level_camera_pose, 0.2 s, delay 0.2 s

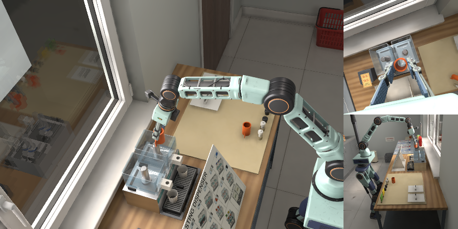R -153 1218 987, -26 96 12, 41 -1 91, 40. Base. Camera 1583, -6 75 66, 100 8 0
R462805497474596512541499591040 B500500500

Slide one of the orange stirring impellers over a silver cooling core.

R446801480473596511536500593030
